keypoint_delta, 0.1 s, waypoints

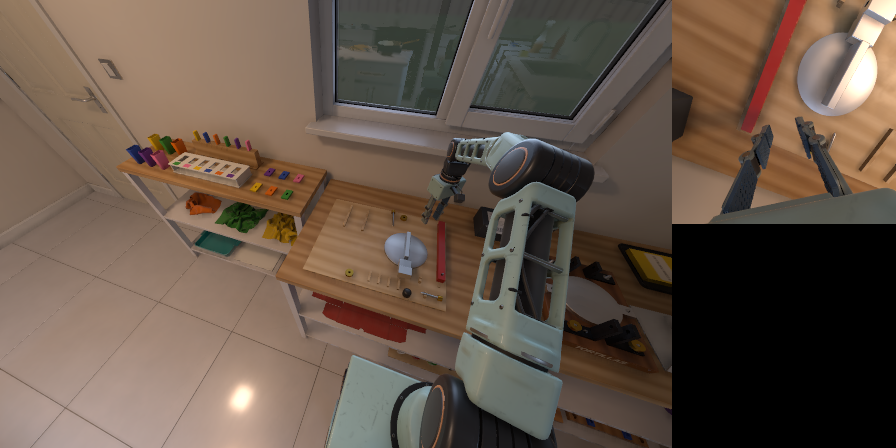R 368 629 594, 0 100 0, -93 0 -38, 42. Base. Camera 730, 0 75 66, 100 0 0

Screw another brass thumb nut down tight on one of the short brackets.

R436513560476501528523501471 B500501500
